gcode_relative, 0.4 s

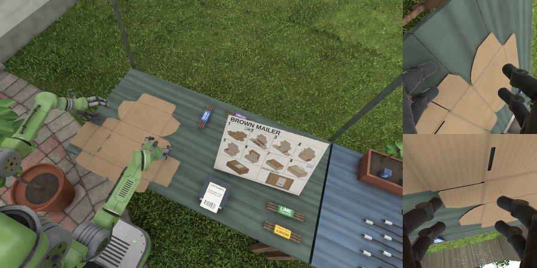R 576 -159 51, 61 15 -77, 0 98 19, 70, tips 19 -43 147, 18 43 146, -18 43 146, -18 -43 147. L 623 208 67, 55 -40 -73, 59 -43 68, 83, tips 18 49 147, 18 -50 147, -18 -51 146, -18 48 147. Base. Camera 201 -523 1079, 45 17 -88, 42 -91 3

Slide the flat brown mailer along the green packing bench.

T1 G91 G1 X-64.4 Y51.2 Z2.3 A-3.5 B6.4 C0.6 S69.7
T2 G91 G1 X69.6 Y5.1 Z27.4 A-8.4 B-10.6 C-4.6 S82.7
T2 M100 (middle) 0.0 1.6 0.8
